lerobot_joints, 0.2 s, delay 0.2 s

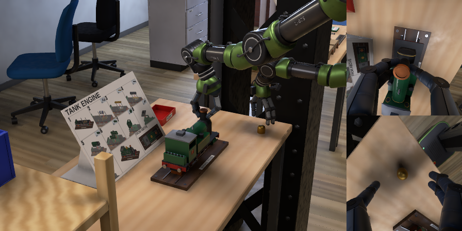R joints 7 -3 92 -18 -62 -145, 467 -294 919, -11 8 -99, -78 61 13, 104, tips 0 -61 145, 12 59 147, -12 59 147. L joints -25 45 34 15 -107 31, 608 -48 1004, 14 2 -99, -99 -7 -14, 16, tips 0 16 144, 12 -17 146, -12 -16 145. Torso joints 830. Base. Camera -81 1423 1756, 44 -79 -42, -88 -48 -2
{"right_j1.pos": 7.5, "right_j2.pos": -3.5, "right_j3.pos": 92.4, "right_j4.pos": -18.4, "right_j5.pos": -61.6, "right_j6.pos": -144.6, "right_grip.pos": 82, "right_thumb_x.pos": 0.0, "right_thumb_y.pos": -61.3, "right_thumb_z.pos": 145.3, "right_index_x.pos": 11.5, "right_index_y.pos": 59.4, "right_index_z.pos": 146.8, "right_middle_x.pos": -11.5, "right_middle_y.pos": 59.2, "right_middle_z.pos": 146.9, "left_j1.pos": -25.4, "left_j2.pos": 45.5, "left_j3.pos": 34.1, "left_j4.pos": 15.4, "left_j5.pos": -107.4, "left_j6.pos": 30.7, "left_grip.pos": 13, "left_thumb_x.pos": 0.0, "left_thumb_y.pos": 16.5, "left_thumb_z.pos": 143.6, "left_index_x.pos": 11.5, "left_index_y.pos": -16.6, "left_index_z.pos": 145.7, "left_middle_x.pos": -11.5, "left_middle_y.pos": -16.2, "left_middle_z.pos": 145.4, "t1.pos": 829.7, "forward.pos": 0.0, "left.pos": 0.0, "turn_left.pos": 0.0}

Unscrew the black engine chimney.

{"right_j1.pos": 7.5, "right_j2.pos": -3.5, "right_j3.pos": 92.3, "right_j4.pos": -18.4, "right_j5.pos": -61.6, "right_j6.pos": -144.6, "right_grip.pos": 82, "right_thumb_x.pos": 0.0, "right_thumb_y.pos": -61.2, "right_thumb_z.pos": 145.2, "right_index_x.pos": 11.5, "right_index_y.pos": 59.2, "right_index_z.pos": 146.5, "right_middle_x.pos": -11.5, "right_middle_y.pos": 59.0, "right_middle_z.pos": 146.6, "left_j1.pos": -23.5, "left_j2.pos": 36.8, "left_j3.pos": 49.9, "left_j4.pos": 31.7, "left_j5.pos": -90.0, "left_j6.pos": 83.4, "left_grip.pos": 1, "left_thumb_x.pos": 0.0, "left_thumb_y.pos": -9.8, "left_thumb_z.pos": 130.2, "left_index_x.pos": 11.5, "left_index_y.pos": 5.6, "left_index_z.pos": 136.0, "left_middle_x.pos": -11.5, "left_middle_y.pos": 5.1, "left_middle_z.pos": 135.8, "t1.pos": 829.8, "forward.pos": 0.1, "left.pos": 0.0, "turn_left.pos": 0.0}
